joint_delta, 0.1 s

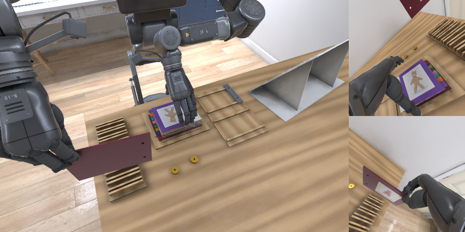R joints 99 39 -92 60 -97 60 -162, 673 -301 259, 0 0 -100, 100 10 0, 0, tips 16 40 124, 23 54 125, 8 52 125, -10 43 56, -22 42 51. L joints 67 11 -86 95 30 -90 86, 475 -41 71, 0 1 -100, -100 -7 0, 96, tips 15 29 113, 21 -122 114, 4 -123 114, -13 -123 111, -28 -117 93. Torso joints 323. Base. Camera 870 -165 556, -59 18 -79, 30 96 0

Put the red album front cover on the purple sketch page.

R500500500500501500500501t502525488i497489495m497488493r500500500l501499501 L484498491481484521500500t500499500i500500500m500499500r500500500l499497497 B500500500
